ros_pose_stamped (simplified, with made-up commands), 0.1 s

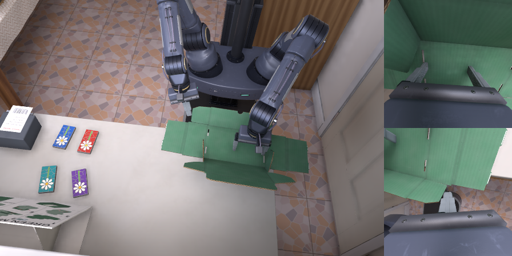R 402 -183 792, 18 28 -94, 25 -94 -23, 0. L 530 64 775, 0 0 -100, -4 -100 0, 99. Base. Camera 1166 -135 1790, -57 -2 -82, -12 99 5
right_pose: {position: {x: 0.4016, y: -0.1835, z: 0.7915}, orientation: {x: -0.979, y: -0.114, z: -0.107, w: 0.131}}
right_gripper: {position: 0.0000}
left_pose: {position: {x: 0.5301, y: 0.0644, z: 0.7748}, orientation: {x: -1.000, y: 0.018, z: -0.001, w: 0.000}}
left_gripper: {position: 0.0994}
base: {forward: 0.0000, left: 0.0000, turn_left: 0.000}

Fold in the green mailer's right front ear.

right_pose: {position: {x: 0.3865, y: -0.1640, z: 0.7821}, orientation: {x: -0.986, y: -0.014, z: -0.131, w: 0.106}}
left_pose: {position: {x: 0.5297, y: 0.0649, z: 0.7645}, orientation: {x: -1.000, y: 0.018, z: 0.001, w: -0.001}}
left_gripper: {position: 0.0995}
base: {forward: 0.0000, left: -0.0001, turn_left: 0.000}
